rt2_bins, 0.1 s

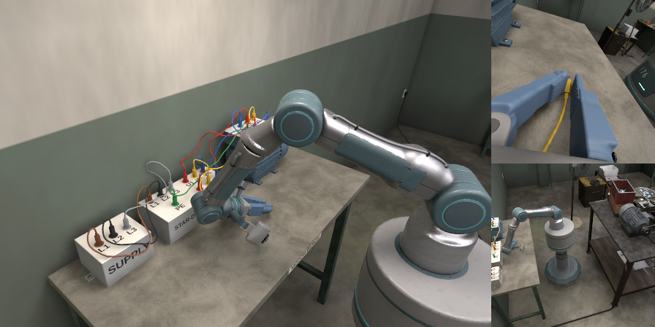R 470 192 36, 0 -92 -40, -100 -1 2, 11. Base. Camera -196 765 731, 70 -50 -52, -56 -83 4

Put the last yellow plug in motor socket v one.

0 126 140 145 134 124 125 239 128 128 128
